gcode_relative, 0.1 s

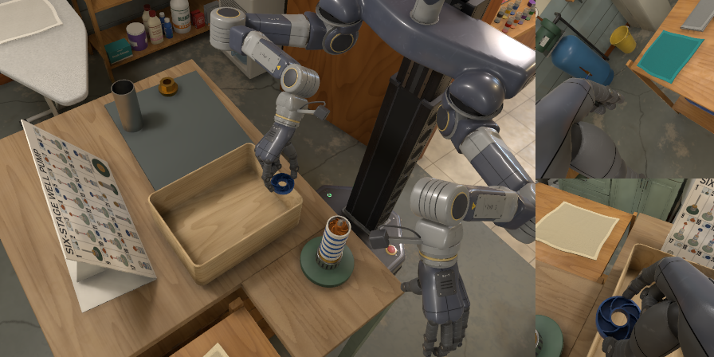R 486 16 232, 4 42 -91, 100 -9 0, 33, tips 16 14 124, 14 79 125, 6 45 63, -10 44 56, -22 42 51. L 556 438 331, -1 0 -100, -50 -87 0, 96, tips 15 12 123, 21 -106 124, 4 -106 125, -13 -107 122, -28 -104 102. Base. Camera 965 438 1126, -42 -41 -81, -74 67 5

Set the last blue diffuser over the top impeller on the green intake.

T1 G91 G1 X-4.0 Y17.1 Z2.7 A-0.1 B-0.2 C4.2 S18.1
